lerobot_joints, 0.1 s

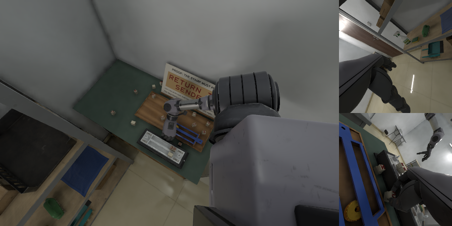R joints -24 29 87 84 -66 -131, 208 -314 815, 29 19 -94, -16 98 14, 5, tips 14 31 124, 22 60 125, 5 44 72, -11 41 63, -27 37 58. L joints -34 5 123 146 57 -149, 277 281 932, -1 34 -94, -92 -37 -12, 96, tips 15 12 123, 26 -105 124, 5 -106 125, -16 -106 122, -40 -102 103. Torso joints 661. Base. Head -83 66. Camera 167 -59 1751, 5 -40 -91, -99 -12 0
{"right_j1.pos": -24.4, "right_j2.pos": 29.2, "right_j3.pos": 86.8, "right_j4.pos": 84.0, "right_j5.pos": -66.1, "right_j6.pos": -130.8, "right_grip.pos": 6, "right_thumb_x.pos": 14.4, "right_thumb_y.pos": 31.2, "right_thumb_z.pos": 123.9, "right_index_x.pos": 21.6, "right_index_y.pos": 59.5, "right_index_z.pos": 124.6, "right_middle_x.pos": 5.0, "right_middle_y.pos": 43.7, "right_middle_z.pos": 71.5, "right_ring_x.pos": -11.4, "right_ring_y.pos": 40.6, "right_ring_z.pos": 63.3, "right_little_x.pos": -27.0, "right_little_y.pos": 37.3, "right_little_z.pos": 57.7, "left_j1.pos": -34.4, "left_j2.pos": 4.5, "left_j3.pos": 123.2, "left_j4.pos": 145.9, "left_j5.pos": 57.2, "left_j6.pos": -149.0, "left_grip.pos": 100, "left_thumb_x.pos": 15.1, "left_thumb_y.pos": 12.0, "left_thumb_z.pos": 123.1, "left_index_x.pos": 25.9, "left_index_y.pos": -105.4, "left_index_z.pos": 124.4, "left_middle_x.pos": 5.0, "left_middle_y.pos": -106.2, "left_middle_z.pos": 125.3, "left_ring_x.pos": -16.1, "left_ring_y.pos": -106.2, "left_ring_z.pos": 121.7, "left_little_x.pos": -39.7, "left_little_y.pos": -102.0, "left_little_z.pos": 103.2, "t1.pos": 660.9, "forward.pos": 0.0, "left.pos": 0.0, "turn_left.pos": 0.0, "pan.pos": -83.2, "tilt.pos": 65.9}

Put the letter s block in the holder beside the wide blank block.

{"right_j1.pos": -27.7, "right_j2.pos": 32.1, "right_j3.pos": 93.4, "right_j4.pos": 85.2, "right_j5.pos": -64.6, "right_j6.pos": -126.5, "right_grip.pos": 0, "right_thumb_x.pos": 16.8, "right_thumb_y.pos": 44.0, "right_thumb_z.pos": 120.0, "right_index_x.pos": 20.7, "right_index_y.pos": 48.5, "right_index_z.pos": 120.5, "right_middle_x.pos": 5.0, "right_middle_y.pos": 43.8, "right_middle_z.pos": 68.5, "right_ring_x.pos": -11.4, "right_ring_y.pos": 40.6, "right_ring_z.pos": 61.6, "right_little_x.pos": -27.0, "right_little_y.pos": 37.3, "right_little_z.pos": 56.1, "left_j1.pos": -34.4, "left_j2.pos": 4.4, "left_j3.pos": 123.1, "left_j4.pos": 145.9, "left_j5.pos": 57.1, "left_j6.pos": -149.0, "left_grip.pos": 100, "left_thumb_x.pos": 15.0, "left_thumb_y.pos": 12.0, "left_thumb_z.pos": 123.1, "left_index_x.pos": 25.9, "left_index_y.pos": -105.4, "left_index_z.pos": 124.4, "left_middle_x.pos": 5.0, "left_middle_y.pos": -106.2, "left_middle_z.pos": 125.3, "left_ring_x.pos": -16.1, "left_ring_y.pos": -106.4, "left_ring_z.pos": 121.7, "left_little_x.pos": -39.7, "left_little_y.pos": -102.0, "left_little_z.pos": 103.2, "t1.pos": 661.1, "forward.pos": -0.1, "left.pos": -0.1, "turn_left.pos": 0.0, "pan.pos": -83.2, "tilt.pos": 65.9}
